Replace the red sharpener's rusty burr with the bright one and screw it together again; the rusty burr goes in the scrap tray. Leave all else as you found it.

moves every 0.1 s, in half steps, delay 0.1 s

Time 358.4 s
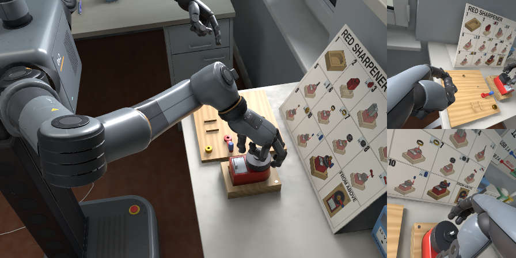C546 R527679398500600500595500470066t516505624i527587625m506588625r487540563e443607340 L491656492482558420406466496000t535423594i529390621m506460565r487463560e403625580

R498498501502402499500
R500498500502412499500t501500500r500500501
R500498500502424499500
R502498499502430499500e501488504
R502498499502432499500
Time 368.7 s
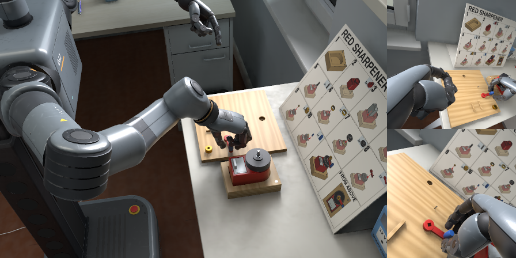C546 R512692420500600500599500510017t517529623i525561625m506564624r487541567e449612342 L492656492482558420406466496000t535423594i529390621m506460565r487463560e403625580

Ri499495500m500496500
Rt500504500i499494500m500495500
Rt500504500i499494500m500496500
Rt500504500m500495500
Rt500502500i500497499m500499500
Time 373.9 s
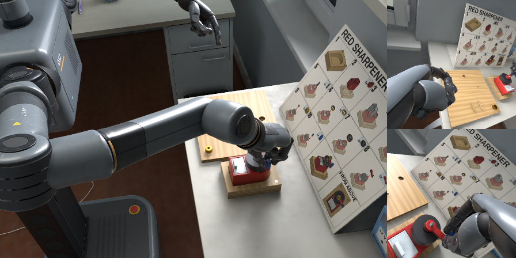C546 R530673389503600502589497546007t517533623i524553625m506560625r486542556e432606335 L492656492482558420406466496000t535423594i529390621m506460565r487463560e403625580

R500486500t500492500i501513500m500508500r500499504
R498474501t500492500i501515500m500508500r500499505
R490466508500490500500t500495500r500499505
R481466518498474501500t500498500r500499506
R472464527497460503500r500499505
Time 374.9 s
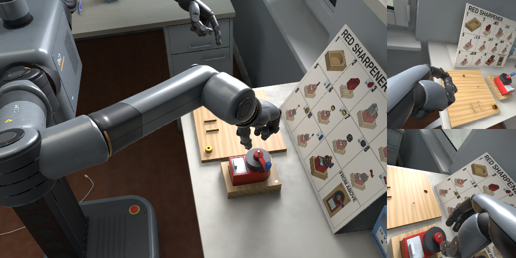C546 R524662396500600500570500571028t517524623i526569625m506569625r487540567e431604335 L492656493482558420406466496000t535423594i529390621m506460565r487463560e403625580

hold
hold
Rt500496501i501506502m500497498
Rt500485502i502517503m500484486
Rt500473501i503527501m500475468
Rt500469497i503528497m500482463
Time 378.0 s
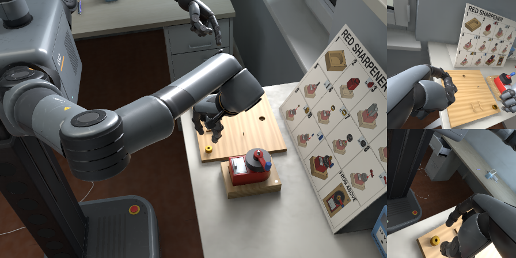C546 R499684422500600500440500580016t517524623i525568625m506544575r487540567e456610349 L492656492482558420406466496000t535423594i529390621m506460565r487463560e403624580

hold
hold
hold
R498518501t500501500i500498500
R499536503t501505499i500494499m500500499r500500498e509506507
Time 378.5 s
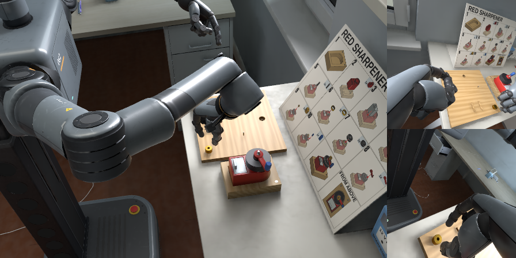C546 R498687422500600500440500580016t517524623i525568625m506544575r487540567e456611349 L491656492482558420406466496000t535423594i529390621m506460565r487463560e403624580

R499538503t500501500i500498500m500500499r500500499
R500530500t500505499i499495499m500500499r500500499
R499526498t500499500i500502500m500500501r500500501
R500522500m500500501
R500512500t500498501
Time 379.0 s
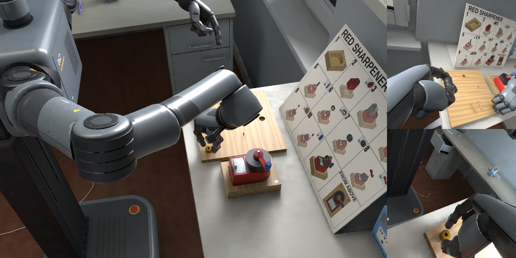C546 R498695423500600500440500580012t517527623i525565624m506544575r487540567e458613350 L491656492482558420406466496000t535423594i529390621m506460565r487463560e403625580

R500504500
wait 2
Rt500504500i500499500
Rt500506500i500496500
Rt500506500
Rt500505500i500496500
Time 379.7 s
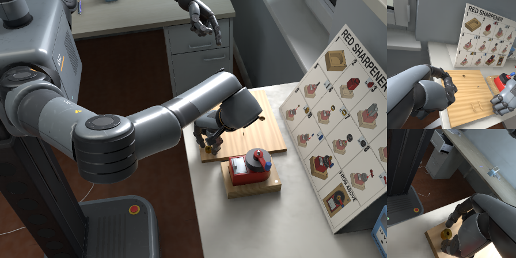C546 R498696423500600500440500580008t517529624i525564625m506544575r487540567e458613350 L492656492482558420406466496000t535423594i529390621m506460565r487463560e403625580

Rt500505500i500496500
Rt500503499i500498499
Rt501507498i500494498m500500498r500500498
Rt501510497i499491497m500500497r500500497
Rm500500497r500500497
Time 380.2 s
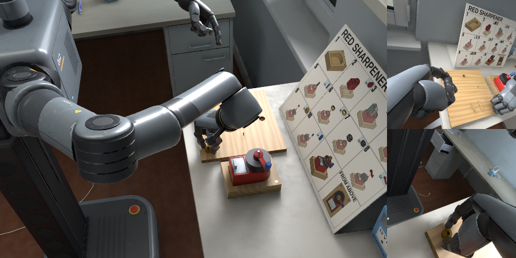C546 R498696423500600500440500580005t516532624i525562625m506544574r487540566e458613350 L492656492482558420406466496000t535423594i529390621m506460565r487463560e403625580

Rt501510497i499490497m500500497r500500497
R500496500t502510497m500500497r500500497
R500474500t503510497m500500497r500500497
R500446500m500500497r500500497
R500420500e483468493
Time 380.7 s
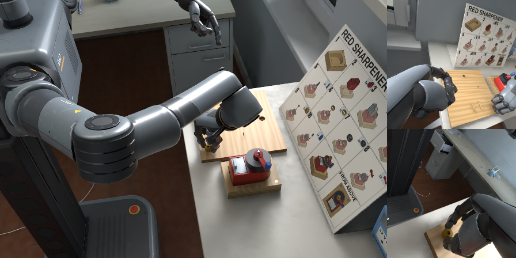C546 R498692423500600500441500580004t516533623i525562625m506544569r487540561e457611349 L492656492482558420406466496000t535423594i529390621m506460565r487463560e403625580

R499404498500498500500m500500497r500501497e481464494 L501502496
R506398494500490500500e487468500 L515510465496504495500
R520404484500476500500m500500497 L532520431494510489500
R555436463500442500500m500501498r500501499 L546528409493514486500
R583472440498408501500 L551532399491514486500
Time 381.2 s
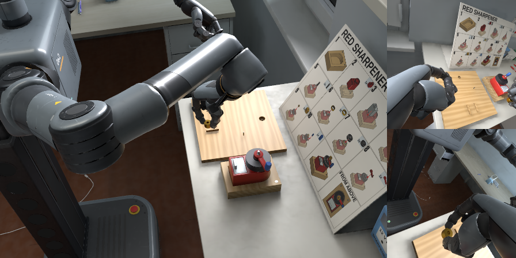C546 R501666420502600501430501571004t516533623i525562625m506544565r487541557e457605352 L496659482481556420404471502000t535423594i529390621m506460565r487463560e415635577

R593496434499390503500e574524586 L551532394491514486500
R592504437500388500500e564518589 L551532394490514484500
R578508444497402499500e545494584 L549530395489512483500
R559514451496424499500e525474570 L545530394489512483500
R535522468497454499500e514482544 L539530397490512484500
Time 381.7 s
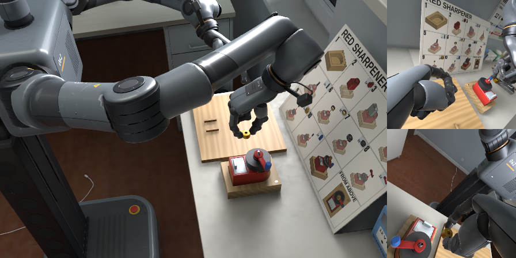C546 R523666403500600503401501487004t516533623i525562625m506545564r487542557e471606373 L509667454477551417403485518000t535423594i529390621m506460565r487463560e438652561

R514532486497482499500 L531532404490510484500
R504524494 L514530414491508486500
L498528429494506489500
R498500501 L486526439495506491500
R497500503 L483522447495506491500
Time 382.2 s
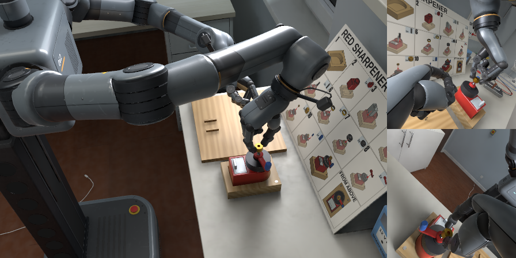C546 R526670400500600502404501473004t516533623i525562625m506545564r487542557e472607375 L513675430474548416404497528000t535423594i529390621m506460565r487463560e446663545

L490514467
hold
L500500500
Rt504509498i499489497m500500499r500501500
hold
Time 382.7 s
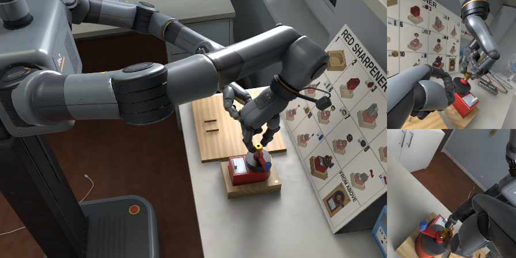C546 R526671400501600501404501473004t516533623i525562625m506545564r487542557e472607375 L512678424474547416405501530000t535423594i529390621m506460565r487463560e447665542

hold
R501502497499500503500 L496504489
R501504497495500504500 L493506479
R502508499495500504500 L493508475
R501508497 L493508475
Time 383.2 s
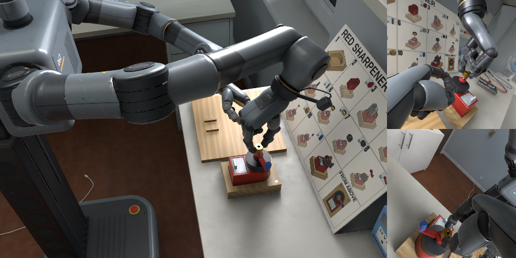C546 R526671400499600499404498473005t518532624i525561625m506545563r486543557e473608376 L511679422474547416405501530000t535423594i529390621m506460565r487463560e448665540

R499506498 L491508476
R500506500 L491506476
R500506500t501511497i499490496 L495504485
R500506500
hold
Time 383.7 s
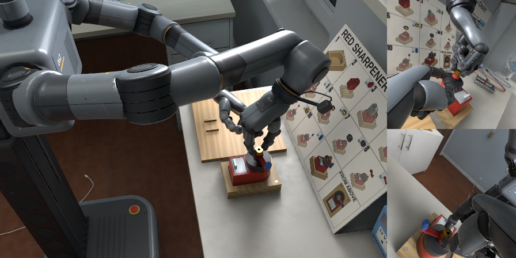C546 R526673400498600499404498473005t517532624i525561625m506545563r486543557e473609376 L509680416474547416405501530000t535423594i529390621m506460565r487463560e449665538

hold
R500502500
hold
R500502500500506500500
R502502499500536500500
R504502499500572500500e499506492
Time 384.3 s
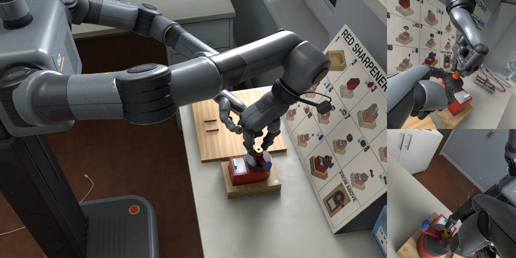C546 R526673400498600499402498478005t516532624i525561624m506545563r486543557e473609376 L509680416474547416405501530000t535423594i529390621m506460565r487463560e449665538

R504502499501594502500
R503502497501602502500e484498461
R502502495502604499500
R502502495502604499500
R501502496502606499500e444498410
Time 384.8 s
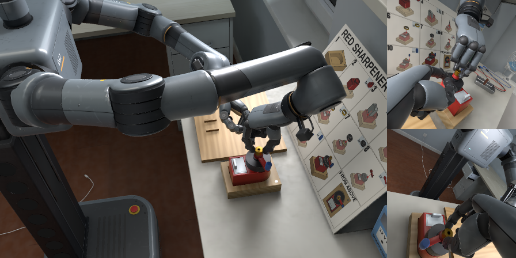C546 R527673399498600501422498563004t515533623i525561624m506545563r486543557e467608364 L509680416474547416405501530000t535423594i529390621m506460565r487463560e449665538

R501500496502606499500
R501500496502606499500
R499502496502606499500
R497502497502606499500t504510497
R496502495502602499500e421476452
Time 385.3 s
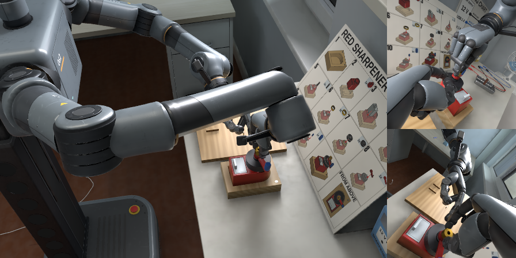C546 R528673398499600503510497599004t515533623i525561624m506545563r486543557e447605344 L509680416474547416405501530000t535423594i529390621m506460565r487463560e449665538

R497502497502588499500
R496502499502574499500
R496502501499566498500
R496502501499564498500
R494502502502562499500
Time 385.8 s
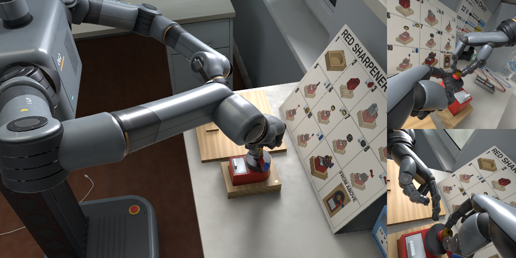C546 R527674397501600503576497565004t516533623i525562624m506545563r486543557e435601338 L509680416474547416405501530000t535423594i529390621m506460565r487463560e449665538

R495502504502562499500
R495502504499568498500
R495502504499578498500
R495502504500588500500
R497500503498596501500e552486532
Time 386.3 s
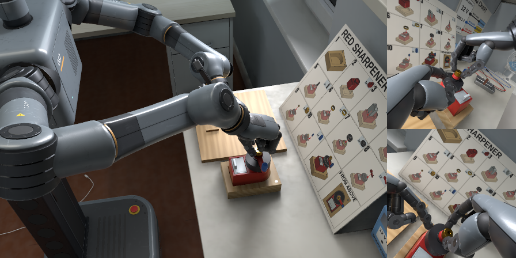C546 R527674397503600503600497504004t516533623i525562624m506545563r486543557e436603338 L509680416474547416405501530000t535423594i529390621m506460565r487463560e449665538

R497502503498602501500
R498500505497604499500t505509498e576474564
R498500505498604501500
R499500504496606501500
R499502504496604501500e570490583
